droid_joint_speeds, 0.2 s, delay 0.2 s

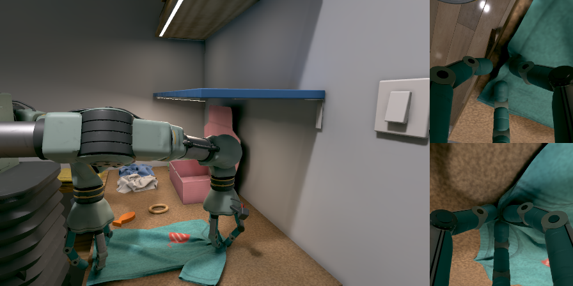R joints 92 9 -114 46 -97 88 20, 649 -115 12, 0 1 -100, -98 21 0, 8, tips 0 -14 144, 10 6 143, -10 6 143. L joints 75 -8 -86 99 -145 120 126, 346 -138 15, 0 -1 -100, 47 88 -1, 22, tips 0 19 146, 17 -10 146, -17 -10 146. Torso joints 266. Base. Camera 485 -735 385, 22 96 -17, 97 -23 1

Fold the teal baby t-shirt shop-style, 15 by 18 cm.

[0.00, 0.01, 0.00, 0.04, -0.01, -0.01, 0.03, 0.92, 0.000, 0.015, -0.005, -0.025, -0.014, -0.010, 0.020, -0.009, -0.009, 0.00, 0.00, 0.00, -0.02, 0.00, -0.01, -0.01, 1.00, 0.000, -0.033, -0.016, -0.034, 0.018, -0.023, 0.036, 0.024, -0.022, 0.000, 0.000, 0.000, 0.00]
